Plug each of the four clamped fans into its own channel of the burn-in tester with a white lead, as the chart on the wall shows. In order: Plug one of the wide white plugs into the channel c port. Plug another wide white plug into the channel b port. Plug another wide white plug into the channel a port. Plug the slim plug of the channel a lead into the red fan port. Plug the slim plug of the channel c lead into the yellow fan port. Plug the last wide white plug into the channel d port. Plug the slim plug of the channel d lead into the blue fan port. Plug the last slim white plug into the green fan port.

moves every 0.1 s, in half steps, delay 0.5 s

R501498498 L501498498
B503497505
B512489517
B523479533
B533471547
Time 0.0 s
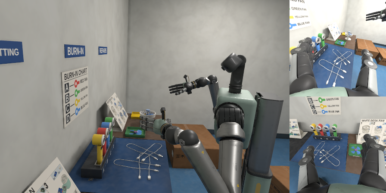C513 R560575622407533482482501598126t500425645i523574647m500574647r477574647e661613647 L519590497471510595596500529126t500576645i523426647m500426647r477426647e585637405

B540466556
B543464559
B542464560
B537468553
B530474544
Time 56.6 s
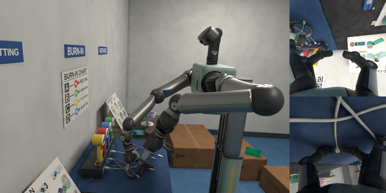C513 R499679509533590472577491563019t500481629i523600632m500518631r477603629e526572570 L503616445456589514471500404022t500521629i523398629m500481631r477399631e598533401

Rt500503501m500495500
Rt500500499m500497498
Rt500503498i500501499m500493496r500498502
R506498505t500506497i500497502m500489493r500494505
R505494504i500494505m500488493r500492506
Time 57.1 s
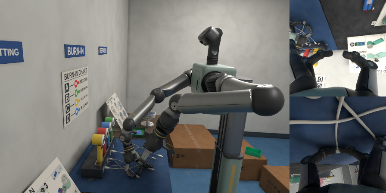C513 R498679509533590472577491563008t500486628i523600632m500511631r477602629e526572570 L503617445456589514471500404022t500521629i523398629m500481631r477399631e598533401

R503492503t500506497i500493505m500490494r500493506
R504494501t500507496i500494505m500489494r500494505
Ri500494504r500493504
Ri500493504
Rt500505497m500491495
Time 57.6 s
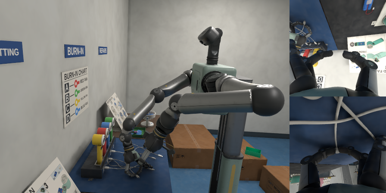C513 R498679509533590472577491563006t500486629i523597634m500509631r477599632e526572571 L503617445456589514471500404022t500521629i523398629m500481631r477399631e598533401

Rt500506497i500493504
Rt500507496i500493504m500489494
R502498501t500509495m500486492r500505497
R502492501t500512493i500493504m500482488
R502484504499502502500m500481487
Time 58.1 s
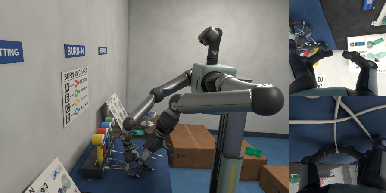C513 R498678509533590472577491563006t500485629i523593637m500509631r477586642e525571571 L503616445456589514471500404022t500521629i523398629m500481631r477399631e598533401

R498472509500510500500i500493504
R493460515500522500500t500509495i500493504m500486492
R487450523499536502500t500507496i500493503m500490494
R480446530499550502500i500494503e467482613
R476450535499562502500
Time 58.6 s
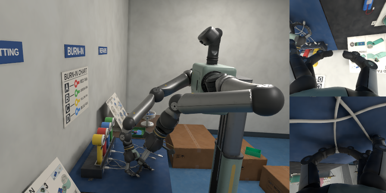C513 R498678509533590472578491562006t500485630i523588640m500509631r477587641e525571571 L503617445456589514471500404022t500521629i523398629m500481631r477399631e598533401

R472458537499568502500
R468464539500572503500
R468472539502572501500t500508495m500489493
R467476540500574500500t500509495m500487492
R461478541500576500500t500510494m500485491
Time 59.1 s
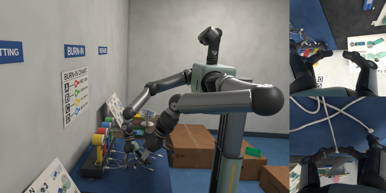C513 R494666514521591463594492534005t500485630i523579644m500508631r477589640e517566593 L503616445456589514471500404022t500521629i523398629m500481631r477399631e598533401

R463482539502574501500t500512493m500484489
R460484539502572501500t500513492m500482488
R457486537502572501500m500481487e501504498
R452486533503572500500
R447488529503570500500t500513491
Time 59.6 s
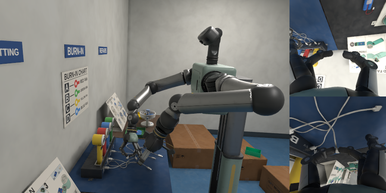C513 R484658524492591459594493466005t500485630i523577645m500508631r477589640e518568618 L503616445456589514471500404022t500521629i523398629m500481631r477399631e598532401

R446492528502564501500
R450492523502552501500
R460494517503540500500
R471496510502526501500t500511493m500484490r500499500
R482496506500512500500t500508495i500499500m500489493
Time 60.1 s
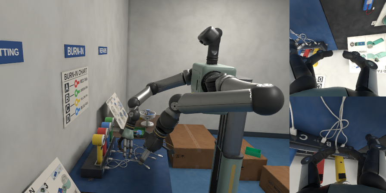C513 R471654534468592476550495413005t500485630i523577645m500508631r477589640e519571622 L503616445456589514471500404022t500521629i523398629m500481631r477399631e598532401

R492496504500506500500t500507495m500490494
Rr500496502
Ri500501500r500494503
Rt500507496r500494503
Rr500495502
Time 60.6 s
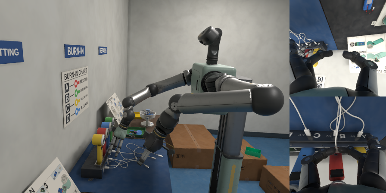C513 R458653539461592491513496401005t500485630i523577645m500508631r477588641e518571613 L503617445456589514471500404022t500521629i523398629m500481631r477399631e598532401

Rr500496502
hold
hold
hold
hold
